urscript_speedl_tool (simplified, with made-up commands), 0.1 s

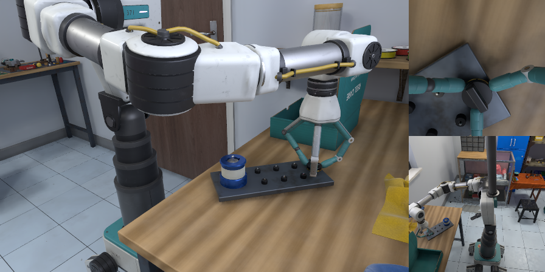R 237 381 609, 0 100 0, 62 0 -78, 31, tips 0 -21 168, 19 11 168, -19 11 168. Camera 379, -2 39 92, 100 6 0

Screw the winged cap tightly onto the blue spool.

speedl(in_tool([-0.004, 0.000, -0.006, 0.00, 0.00, 0.00]), a=5)
rq_move(235)
set_thumb([0.000, 0.042, -0.027])
set_index([-0.050, -0.026, -0.032])
set_middle([0.049, -0.031, -0.032])
